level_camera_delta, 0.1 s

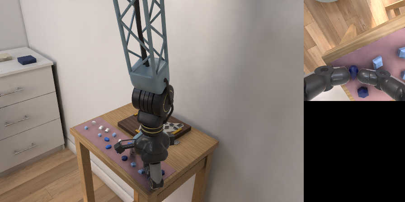R 13 560 538, 0 100 0, -26 0 97, 10, tips 0 -19 158, 30 119 162, 0 14 160, -30 119 162. Camera 1449, 2 48 88, 100 -3 0

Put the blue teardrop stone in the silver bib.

R500499500500500500496t500501499i500501500m500497499r500501500
